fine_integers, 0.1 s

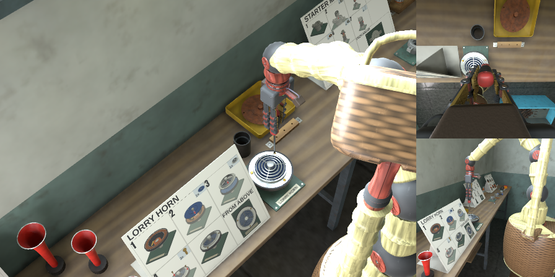R 563 69 249, 0 0 -100, 42 -91 0, 30. Base. Camera -312 505 1552, 56 -14 -82, -34 -94 -7
56347,6895,24853,30628,6818,-79,3014,0,0,0

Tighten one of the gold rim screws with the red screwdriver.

56342,6936,24803,30647,6828,21,34,-6,-16,-1
